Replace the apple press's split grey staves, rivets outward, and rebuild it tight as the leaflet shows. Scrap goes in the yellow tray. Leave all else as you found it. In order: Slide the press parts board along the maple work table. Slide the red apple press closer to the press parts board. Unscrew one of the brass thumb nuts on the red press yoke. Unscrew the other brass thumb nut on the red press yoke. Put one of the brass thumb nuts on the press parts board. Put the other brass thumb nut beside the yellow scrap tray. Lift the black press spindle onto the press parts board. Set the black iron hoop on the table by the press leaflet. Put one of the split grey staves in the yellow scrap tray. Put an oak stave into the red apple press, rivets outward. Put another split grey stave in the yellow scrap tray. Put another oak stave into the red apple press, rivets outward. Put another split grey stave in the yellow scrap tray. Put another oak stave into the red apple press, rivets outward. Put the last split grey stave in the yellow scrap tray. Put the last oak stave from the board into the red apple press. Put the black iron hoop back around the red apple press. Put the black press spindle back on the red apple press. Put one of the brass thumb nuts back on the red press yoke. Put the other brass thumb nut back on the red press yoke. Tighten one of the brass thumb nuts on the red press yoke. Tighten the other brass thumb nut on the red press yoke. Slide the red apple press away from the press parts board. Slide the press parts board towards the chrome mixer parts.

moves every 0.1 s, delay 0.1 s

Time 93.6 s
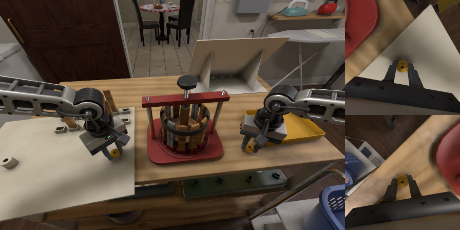C544 R563609323500600500407500538029e610531273 L447607316500600500429500429029e387521290 E505544

R500505500 L500505500
R500501500
hold
hold
R500501500500500500521 L500501500500499500521
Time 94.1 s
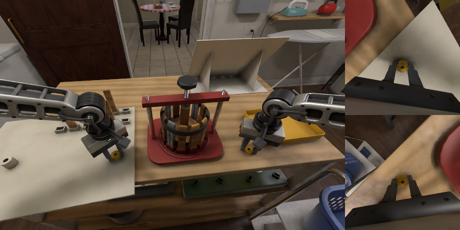C544 R563611323500600500407500538029e610532273 L447609316500600500429500430029e387523291 E505544

hold
hold
hold
R500497500 L500497500
R500494500 L500494500
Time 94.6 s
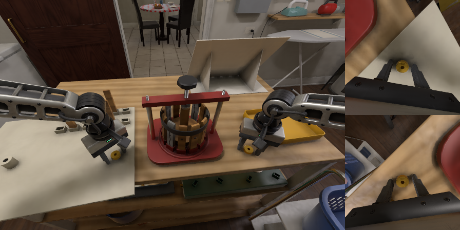C544 R563612323500600500407500538050e610532273 L447609316500600500429500429050e387523291 E505544

R500488500e502491498 L500487500500501500500
R500480500 L501480500
R500476500 L504471501500502500500
R500476500 L507463502499505500500
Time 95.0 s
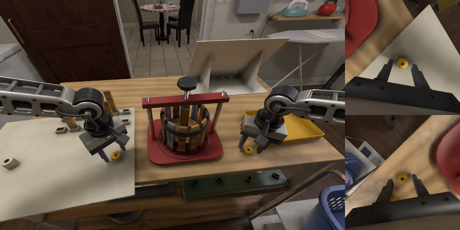C544 R563607323500600501407500537050e610530272 L447605316500600501429500430050e386521290 E505544

R500479500 L511456504500507500500
R500485500 L514451505500509500500
R500492500 L516449506500511500500
R500497500 L516448506500511500500
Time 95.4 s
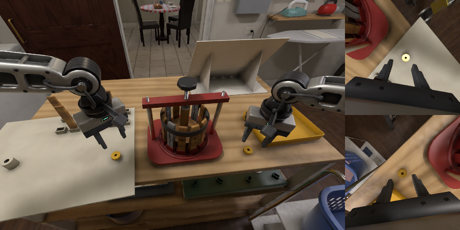C544 R563598323500600501407500537050e611527271 L452586317500600500422500437050e387514289 E505544

L516449506499511500508e514477504
L518450506499511500500e518475505
L523454508500510500513
L531462511500510500500
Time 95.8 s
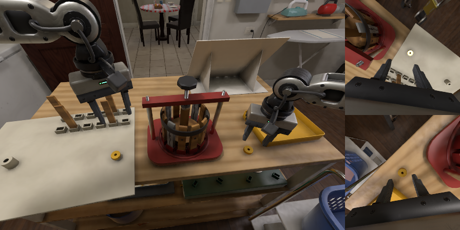C544 R563597323500600500407500538050e612526271 L459562320500600500412500452058e393503291 E505544

L539470514500511500506
L545476516500511500500
L548480517500511500506
L550483518500511500500
